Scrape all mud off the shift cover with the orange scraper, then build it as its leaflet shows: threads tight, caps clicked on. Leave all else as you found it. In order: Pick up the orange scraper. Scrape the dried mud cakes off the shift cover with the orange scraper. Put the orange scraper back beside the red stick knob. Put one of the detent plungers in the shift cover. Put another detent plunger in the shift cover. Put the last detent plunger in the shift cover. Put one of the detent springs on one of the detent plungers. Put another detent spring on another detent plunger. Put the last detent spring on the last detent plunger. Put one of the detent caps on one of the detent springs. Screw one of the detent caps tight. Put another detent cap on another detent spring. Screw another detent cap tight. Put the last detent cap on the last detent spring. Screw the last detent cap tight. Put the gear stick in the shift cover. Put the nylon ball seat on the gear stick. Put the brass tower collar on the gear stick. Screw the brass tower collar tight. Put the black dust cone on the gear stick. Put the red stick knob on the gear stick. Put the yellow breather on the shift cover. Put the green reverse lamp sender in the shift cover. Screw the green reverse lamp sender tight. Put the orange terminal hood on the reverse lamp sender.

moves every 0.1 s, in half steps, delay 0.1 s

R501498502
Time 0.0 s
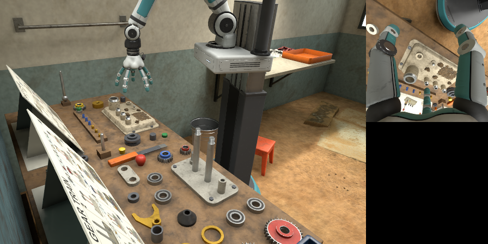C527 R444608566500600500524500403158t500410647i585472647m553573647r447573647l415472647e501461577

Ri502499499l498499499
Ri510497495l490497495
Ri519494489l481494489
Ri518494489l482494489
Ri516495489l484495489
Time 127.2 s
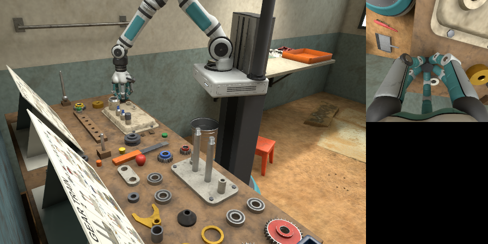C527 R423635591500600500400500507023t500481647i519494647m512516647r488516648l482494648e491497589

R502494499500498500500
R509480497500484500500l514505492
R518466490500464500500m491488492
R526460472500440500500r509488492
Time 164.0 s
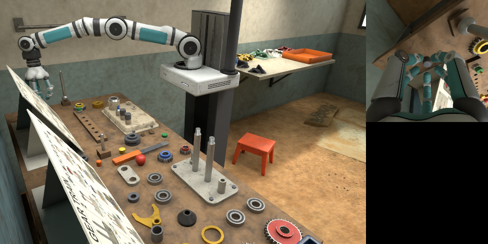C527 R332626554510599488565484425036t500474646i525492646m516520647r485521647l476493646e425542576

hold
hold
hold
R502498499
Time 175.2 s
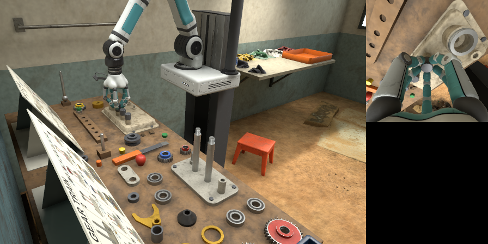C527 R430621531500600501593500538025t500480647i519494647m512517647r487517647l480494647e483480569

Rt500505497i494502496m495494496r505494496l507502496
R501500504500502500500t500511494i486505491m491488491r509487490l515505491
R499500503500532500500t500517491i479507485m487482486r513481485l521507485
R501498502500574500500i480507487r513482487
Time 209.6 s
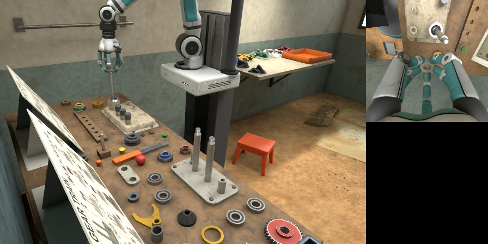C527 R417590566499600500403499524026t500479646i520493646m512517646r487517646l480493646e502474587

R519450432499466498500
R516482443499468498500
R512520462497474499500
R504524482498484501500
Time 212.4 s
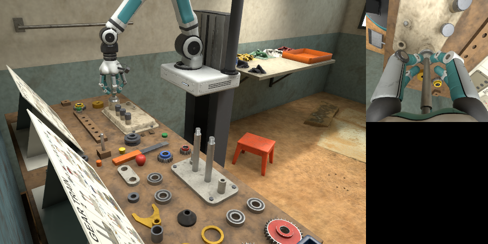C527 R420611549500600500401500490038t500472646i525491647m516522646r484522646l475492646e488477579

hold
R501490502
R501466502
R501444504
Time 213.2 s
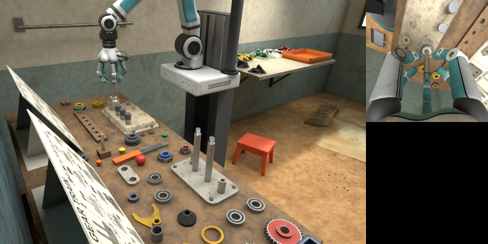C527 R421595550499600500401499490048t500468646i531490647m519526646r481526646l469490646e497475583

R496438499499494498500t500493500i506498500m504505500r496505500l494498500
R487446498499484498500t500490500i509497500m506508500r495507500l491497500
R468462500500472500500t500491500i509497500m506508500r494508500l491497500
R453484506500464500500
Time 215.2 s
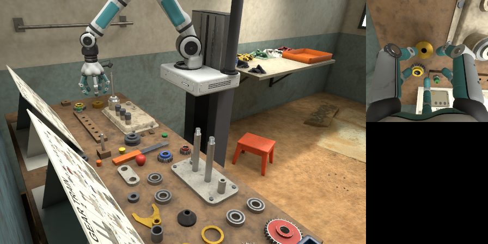C527 R393620568501600500482500402072t500456646i542486647m526535646r474536646l458486646e466486581

R504554518500464500500
R507546514501468502500
R507524508501482502500
hold
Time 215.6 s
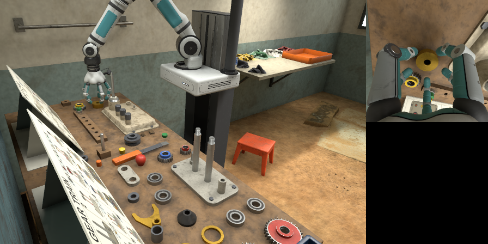C527 R394631571501600500506500400072t500456646i542486647m526535646r474536646l458486646e459491581

hold
R500498500
R500502500
R499510498
R499518498
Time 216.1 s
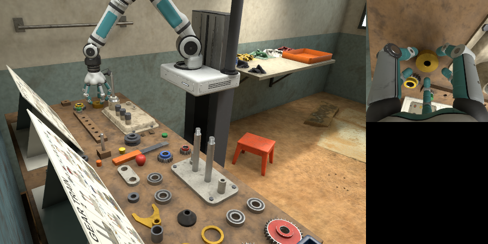C527 R394632571500600500508500400072t500456646i542486647m526535646r474536646l458486646e459491581

R499520498
R502516499t500502500i498501500m499499500r501498500l502501500
Rt500506500i494502500m497496500r503496500l505502500
Rt500509500i491503500m495493500r505493500l508503500
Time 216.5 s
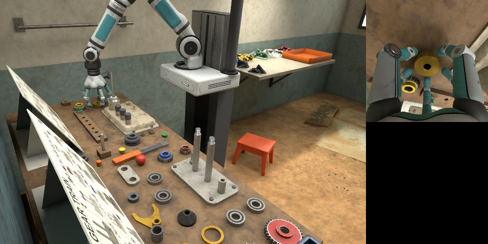C527 R394636570501600500508500400071t500457646i542486647m526535646r474536646l458486646e456493580

Rt500511500i489504500m493491500r507491500l510503500
Rt500502499i496501499m498497499r502497499l504501499
Rt500507497i489504496m494491496r507491496l511503496
Rt500512495i483505492m490486493r510486493l517505493
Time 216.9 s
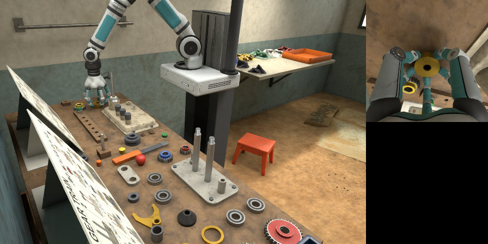C527 R394636570500600500508500400053t500466647i533490647m521528646r479528647l467489646e456493580

Rt500515494i479507490m488483491r513483491l520507491
Rr512484492
Ri480506491m488485492l518506492
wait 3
R501474504500492500500
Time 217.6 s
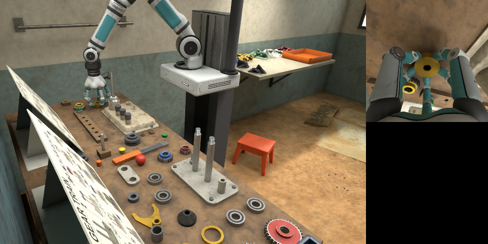C527 R394636570500600500508500400050t500467645i531490646m520527645r480527645l469490645e456493580

R499448509500480500500
R495432515498468501500
R492424520498460501500
R490420525500456500500
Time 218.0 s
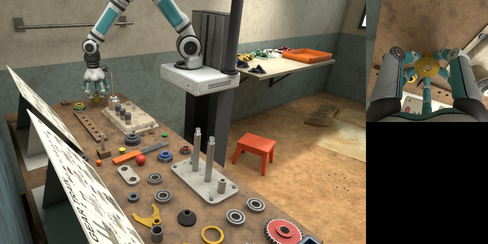C527 R393625572500600499526499404050t500467645i531490646m520527645r480527645l469490645e461489582

R490420525500454500500
R490420525500456500500
R490420525500456500500
R490420525500454500500
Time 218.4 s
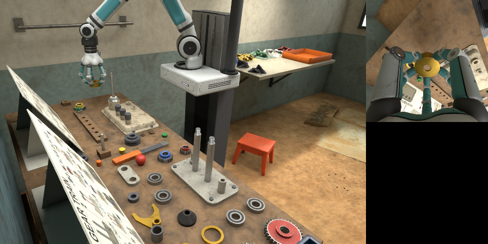C527 R390607578500600499557499418050t500467645i531490646m520527645r480527645l469490645e470484585

R490420525500454500500
R490422525500456500500
R490422525500456500500
R490420525500454500500
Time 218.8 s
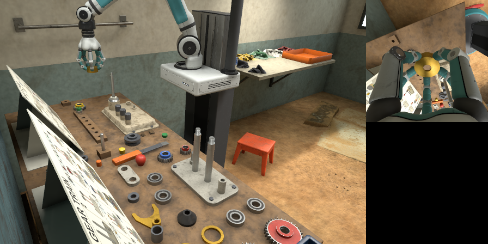C527 R388592582500600499580499439050t500467645i531490646m520527645r480527645l469490645e477480587

R490422525500456500500
R491432522501462502500
R494448519500470500500
R497470510500484500500
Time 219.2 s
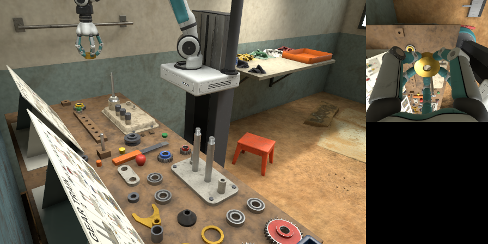C527 R385575588500600499596500471050t500467645i531490646m520527645r480527645l469490645e481479589

hold
hold
R503498501502500499500
hold
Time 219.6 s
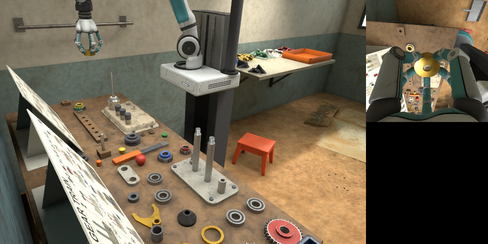C527 R385573589500600500597500475050t500467645i531490646m520527645r480527645l469490645e482478589

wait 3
Rm489484493r512486492
R503498501
hold
hold
B500501500
B499507500
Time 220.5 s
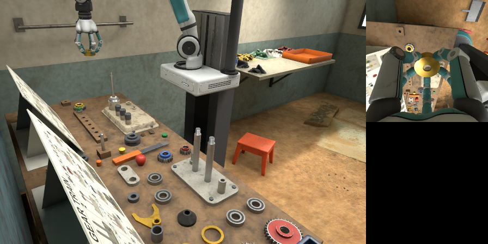C527 R385573589500600500597500475050t500467645i531490646m520527645r481527645l469490645e482479589

B497518500
B496531500
B495542500
B493550499
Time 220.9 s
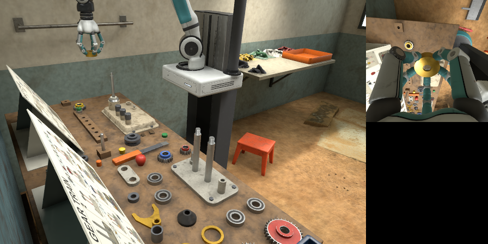C527 R388573586501600500597499475050t500467645i531490646m520527645r481527645l469490645e487478583

B492555499
B492556500
B493554500
B494550499
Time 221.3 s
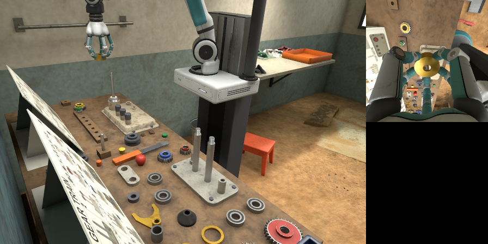C527 R406573566500600500597500475050t500467645i531490646m520527645r481527645l469490645e503478566

B494543499
B495533500
B497522500
R498500505
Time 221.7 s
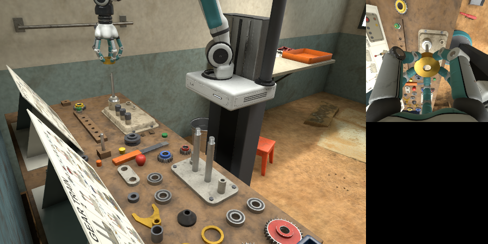C527 R419572551500600500597500475050t500467645i531490646m520527645r481527645l469490645e516479551

hold
hold
hold
hold
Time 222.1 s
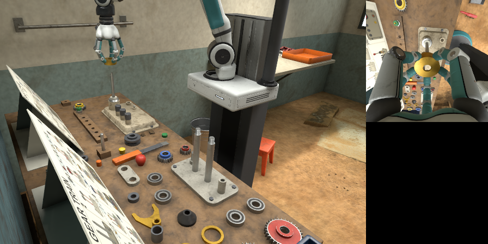C527 R420573550500600500597500475050t500467645i531490646m520527645r481527645l469490645e517479550

hold
Rm488485491l518505492
hold
hold
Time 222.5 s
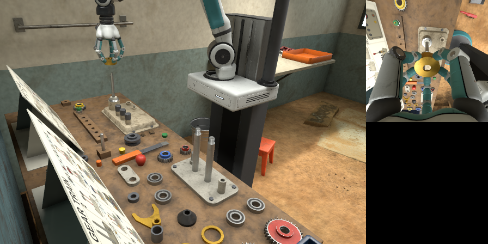C527 R420573550500600500597500475050t500467645i531490646m520527645r481527645l469490645e517479550

R503514501
R502530499
R500536500
R500532500500498500500
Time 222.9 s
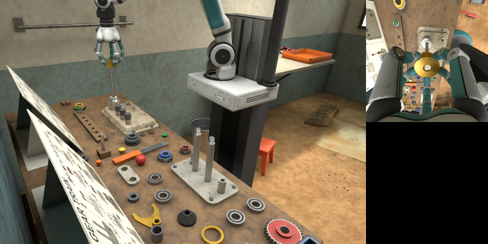C527 R420576550500600500597500475050t500467645i531490646m520527645r481527645l469490645e516479550

R503518501
R503504501
hold
hold
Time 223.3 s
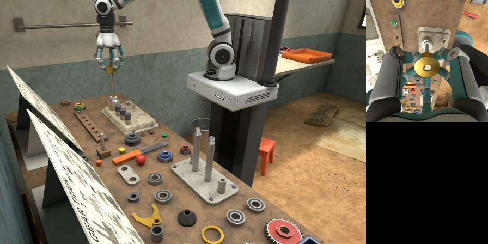C527 R420581549500600500597500476049t500467645i531490646m520527645r481527645l469490645e514480549

R505508502
R507518502
R504524501
R501526502
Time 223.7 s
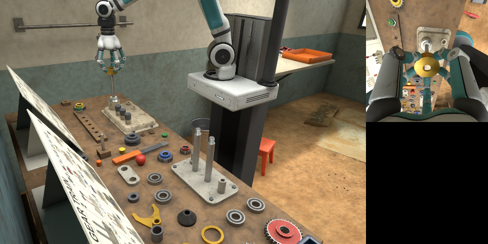C527 R421584550500600500597500476049t500467645i531490646m520527645r481527645l469490645e514480550

R501532502
R503538501
R502548499
R502558499
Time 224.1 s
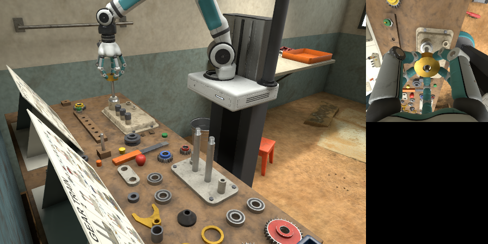C527 R421591550500600500597500476049t500467645i531490646m520527645r481527645l469490645e511481550

R503562501
R501560502
R501552502499500503500
R502542499t500510496i485505494m491488494r509489495l514504494
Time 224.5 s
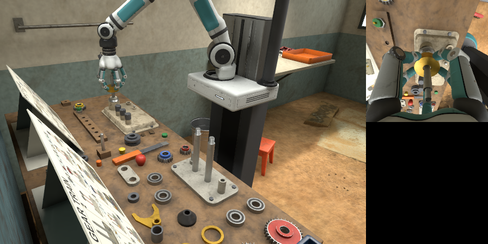C527 R420607550500600500597500476049t500467645i531490646m520527645r481527645l469490645e504484550

R503524501t500503499i495502499m497496499r503496499l505502499
Rt500499500i501500500m500501500r500501500l499500500
hold
Rt500499500m500500499r500500499
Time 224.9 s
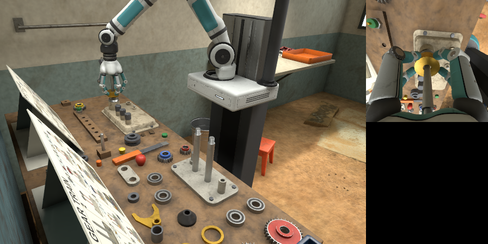C527 R420611550500600500597500476052t500466646i532490646m520528646r480528646l468490646e501486550

R502498499i500500499m500500499r500500499l499500500
Rt500497500i502499500m502502500r498502500l497499500
Rt500492501i508497501m505506501r495506501l493497501
Rt500491501i509497501m505507502r495507502l491497501
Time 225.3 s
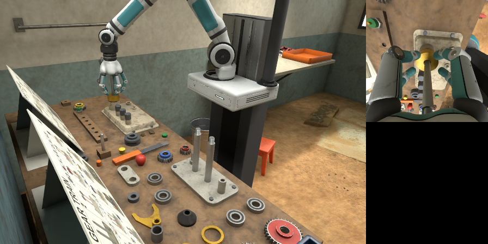C527 R420611549500600500597500476055t500464646i534489646m521529645r479529645l466489645e501486550

Rm504506501r496506501
Rt500499500i502499500m501502500r499502500l498500500
R503496501t500497500i503499500m502503500r498503500l497499500
R499492498t500498500i502499500r499502500
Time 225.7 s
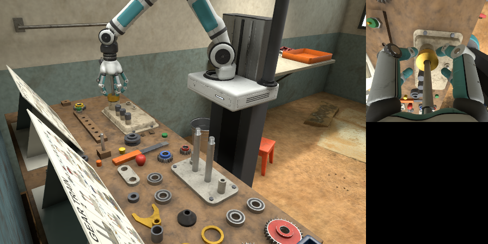C527 R420611549500600500597500476070t500457646i541487646m525535646r475535646l459487646e501486550

R494494487t500495500i504498500m503504500r497504500l495498500
R484496474
R475498458
R469500447
